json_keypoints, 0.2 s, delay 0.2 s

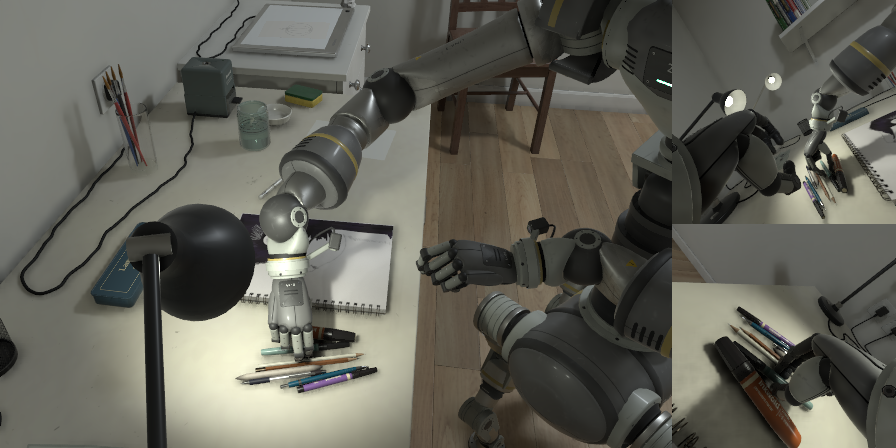R 696 -196 12, 0 1 -100, 49 87 1, 12, tips 13 27 104, 20 52 105, 5 52 105, -8 34 55, -18 33 50. L 558 -78 166, 44 -51 -74, -68 35 -65, 14, tips 14 -21 91, 14 -58 91, 5 -37 62, -9 -34 56, -18 -33 50. Camera 1019 331 725, -47 -64 -61, -81 59 0
{"right": {"points": [695.9, -198.1, 132.4, 688.5, -210.4, 12.1, 704.1, -182.3, 12.6], "thumb": [12.9, 27.1, 104.4], "index": [19.7, 51.8, 105.4], "middle": [5.5, 52.0, 105.0], "ring": [-8.3, 33.7, 55.1], "little": [-18.3, 32.5, 49.5]}, "left": {"points": [504.9, -17.3, 254.7, 546.1, -72.4, 154.9, 569.2, -84.5, 176.9], "thumb": [13.9, -20.6, 90.7], "index": [14.1, -58.0, 91.4], "middle": [5.2, -36.7, 61.9], "ring": [-8.7, -33.5, 55.6], "little": [-18.1, -32.9, 49.7]}}

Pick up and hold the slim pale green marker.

{"right": {"points": [694.7, -197.9, 127.3, 687.2, -210.3, 7.1, 702.9, -182.1, 7.6], "thumb": [12.9, 27.3, 104.8], "index": [19.8, 52.1, 105.5], "middle": [5.0, 52.0, 105.2], "little": [-18.1, 32.7, 49.3]}, "left": {"points": [505.1, -17.2, 254.5, 546.2, -72.3, 154.7, 569.4, -84.4, 176.7], "thumb": [14.1, -20.3, 90.6], "index": [14.0, -58.6, 91.5], "middle": [5.2, -36.5, 61.5], "ring": [-8.8, -34.3, 54.8], "little": [-17.6, -32.9, 48.9]}}
